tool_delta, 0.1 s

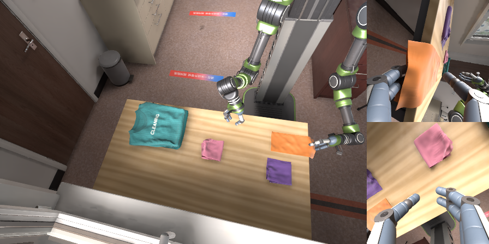R 156 1070 523, -4 98 -20, -74 10 66, 32, tips 0 -25 145, 12 24 146, -12 24 146. L 608 1231 413, -93 34 -12, -34 -94 -5, 62, tips 0 40 146, 12 -39 147, -12 -39 147. Base. Camera 2022, -10 89 44, 99 11 0

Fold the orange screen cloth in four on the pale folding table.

R500500500500500500501t500500500i500500500m500500500 L501505495500500500501t500500500i500499500m500500500 B500500500
